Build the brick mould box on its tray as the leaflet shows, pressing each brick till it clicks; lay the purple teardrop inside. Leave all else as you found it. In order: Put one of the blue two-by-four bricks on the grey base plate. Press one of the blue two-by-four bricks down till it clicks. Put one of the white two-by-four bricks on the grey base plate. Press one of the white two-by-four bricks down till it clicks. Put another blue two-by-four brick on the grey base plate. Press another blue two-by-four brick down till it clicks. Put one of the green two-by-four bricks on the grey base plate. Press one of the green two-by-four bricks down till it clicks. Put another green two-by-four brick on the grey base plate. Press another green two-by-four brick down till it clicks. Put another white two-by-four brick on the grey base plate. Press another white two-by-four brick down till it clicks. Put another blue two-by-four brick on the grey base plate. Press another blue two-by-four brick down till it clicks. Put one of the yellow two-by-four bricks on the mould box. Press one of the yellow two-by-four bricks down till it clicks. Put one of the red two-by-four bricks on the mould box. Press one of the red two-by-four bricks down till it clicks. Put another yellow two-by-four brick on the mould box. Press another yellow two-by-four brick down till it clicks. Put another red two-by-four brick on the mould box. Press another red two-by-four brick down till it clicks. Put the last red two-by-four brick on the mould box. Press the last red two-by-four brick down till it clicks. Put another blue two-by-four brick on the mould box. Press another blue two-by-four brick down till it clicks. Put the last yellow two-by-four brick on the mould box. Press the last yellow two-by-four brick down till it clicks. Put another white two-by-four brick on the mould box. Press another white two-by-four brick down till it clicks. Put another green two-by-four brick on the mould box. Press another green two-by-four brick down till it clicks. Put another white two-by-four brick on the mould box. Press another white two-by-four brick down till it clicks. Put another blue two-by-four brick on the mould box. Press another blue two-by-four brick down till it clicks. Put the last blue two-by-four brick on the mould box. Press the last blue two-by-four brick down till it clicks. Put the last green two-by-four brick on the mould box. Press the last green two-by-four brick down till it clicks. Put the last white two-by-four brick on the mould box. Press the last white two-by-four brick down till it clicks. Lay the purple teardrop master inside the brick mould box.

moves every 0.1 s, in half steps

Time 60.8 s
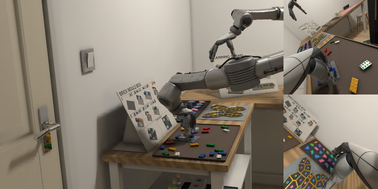C511 R607554755500600500403500522104t509490633i525612635m507613635r489613631e714501778 L546620637509600501446505416001t518462622i519436623m507453572r489455564e583545559

L502498496493504504500
L500500497486506508500
L501506501486504511500
L501510504490502510500
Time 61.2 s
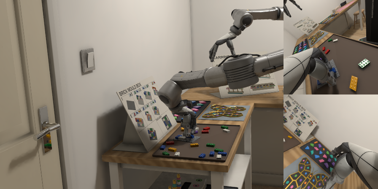C511 R607554755500600500403500522104t509490633i525612635m507613635r489613631e714501778 L545621637504600493444497417001t518462622i519436623m507453572r489455564e583543561

L499510501494500506500
L496506504
L496506501
L499508501500500500500
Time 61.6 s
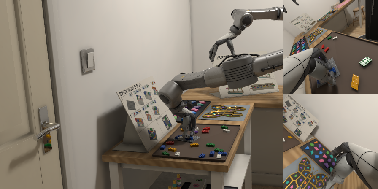C511 R607554755500600500403500522104t509490633i525612635m507613635r489613631e714501778 L544623638502600491444493418001t518462622i519436623m507453572r489455564e583543563

L500506497
L497502494
L496500490503500497500
L495500489509500495500
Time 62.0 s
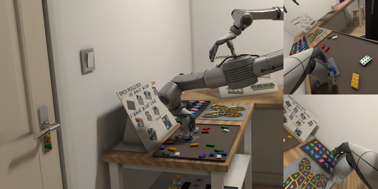C511 R607554755500600500403500522104t509490633i525612635m507613635r489613631e714501778 L544623638502600491444494418001t518462622i519436623m507453572r489455564e583544564

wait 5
Lt500498499i500502500
L500498497t500501500i500501500
L500496497i500499500
hold
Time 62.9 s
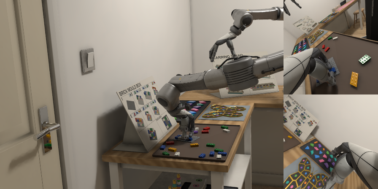C511 R607554755500600500403500522104t509490633i525612635m507613635r489613631e714501778 L543623637505600494444498417002t518462622i519435623m507453572r489455564e583545564

L501490501507504504500t500502500i500498500
L501484504512508510500i500498500
L501486504t500504500m500500503r500501503
L503494500m500500505r500501505
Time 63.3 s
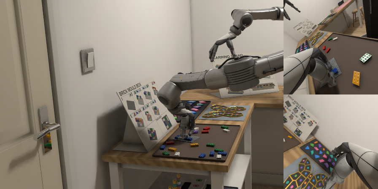C511 R607554755500600500403500522104t509490633i525612635m507613635r489613631e714501778 L543621638500600500441500419005t517464622i519433623m507453573r489456564e583545561

Lm500500506r500501506
Lm500500505
Lt500498500r500500503
Lt501495500i500504501
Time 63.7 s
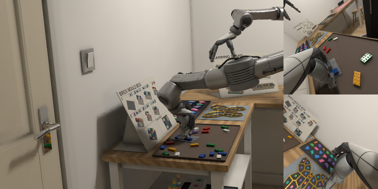C511 R607554755500600500403500522104t509490633i525612635m507613635r489613631e714501778 L543621638500600500441500419007t517466622i519433623m507454579r489457570e583545561

Lm500499501
Lt501495500i500505500
Lt501495500i501506500
Lt501495500i501506500
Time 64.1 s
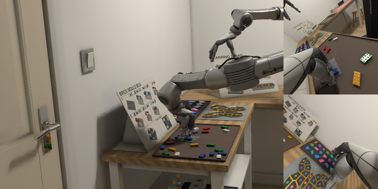C511 R607554755500600500403500522104t509490633i525612635m507613635r489613631e714501778 L543621638500600500441500419000t518460622i519438624m507453580r489456571e583545561

Lt501495500i501505500
Lt500499500i500501499
L501500499t501494498i501507497m500500499r500500499
L501508499t501486494i502515492m500500496r500500497
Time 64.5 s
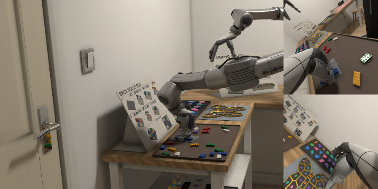C511 R607554755500600500403500522104t509490633i525612635m507613635r489613631e714501778 L543622638500600500441500419000t519456622i520442624m507453580r489456571e583545561

L503518497t502478489i504521486e501508513
L503524497t502483492i502516490m500500497r500500497e502510514
L503528497t501484493m500500497r500500497
L500532497t501486495i501512494m500500497r500500497
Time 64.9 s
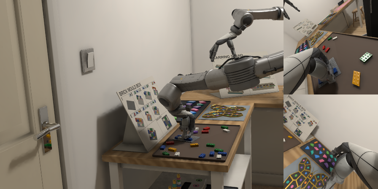C511 R608554755500600500403500522104t509490633i525612635m507613635r489613631e714501778 L543623638500600500441500419000t519455620i521445621m507453575r489456567e583546563

L500536497t501485495i502513494m500500497r500499497
Lt501484495i502513494m500500497r500499497
L502534496t499505503i498496504m500500507r500500506
Lt499502503i499499503
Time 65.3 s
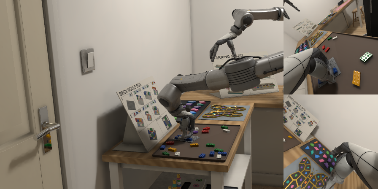C511 R608554755500600500403500522104t509490633i525612635m507613635r489613631e713501778 L543624639500600500441500419000t519456619i521446620m507453573r489456565e583546564

Li499499504
L500530494t499506504i498488505
L500512494t498509503i497482505
L500492494t498511503i496477505
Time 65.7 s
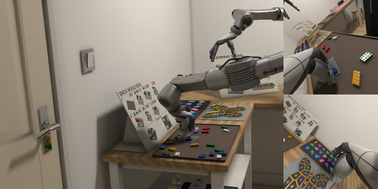C511 R607554755500600500403500522104t509490633i525612635m507613635r489613631e713502778 L543624638500600499441499419000t519458619i520443619m507453580r489456571e583546563

L503478497t498513504i496477505
L504466496t498511503i498491501
L517452486501496501500t499503501i500503500e498470466
L528446471501494501500t500499500i501507499e501464443
